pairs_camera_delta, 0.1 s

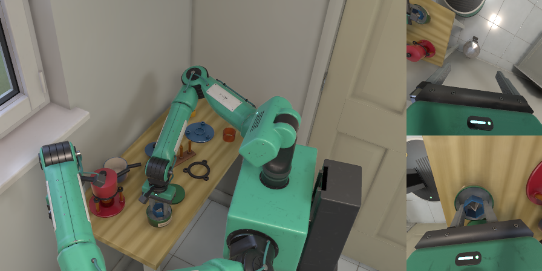R -160 268 1706, -5 74 67, -94 -26 22, 41. L -347 207 1232, -4 74 67, -26 64 -73, 110. Base. Camera 2193, 4 -74 -67

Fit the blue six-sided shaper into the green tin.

R: position x=+0 y=+9 z=+8 grip=-4 | L: position x=+0 y=+0 z=+0 | base forward=+0 left=+0 turn_left=+0.0
